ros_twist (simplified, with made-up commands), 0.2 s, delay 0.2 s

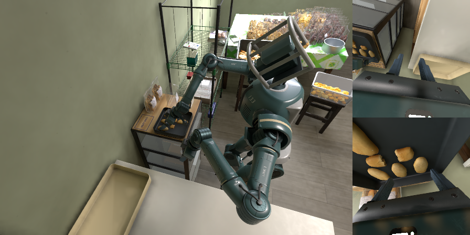R 595 24 926, 63 -4 -78, 6 100 0, 98. L 393 304 1048, 41 -4 -91, 9 100 0, 42. Base. Camera 237 780 1874, 23 -63 -74, -96 -26 -8

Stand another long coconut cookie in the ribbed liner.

right_twist: {linear: {x: -0.001, y: 0.001, z: -0.008}, angular: {x: 0.00, y: 0.00, z: 0.00}}
right_gripper: {position: 0.058}
left_twist: {linear: {x: 0.000, y: 0.000, z: 0.000}, angular: {x: 0.00, y: 0.00, z: 0.00}}
left_gripper: {position: 0.042}
cmd_vel: {linear: {x: 0.000, y: 0.000}, angular: {z: 0.00}}
